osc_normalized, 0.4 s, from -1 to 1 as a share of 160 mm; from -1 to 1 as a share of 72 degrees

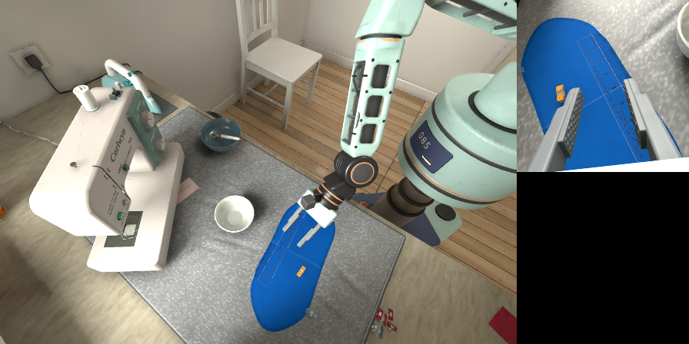R 627 210 75, 62 40 -67, 55 -84 1, 40. Camera 754 387 658, -10 -55 -83, -99 14 3

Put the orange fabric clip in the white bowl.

[-0.130, 0.283, -0.020, 0.017, -0.016, 0.116, -0.01]
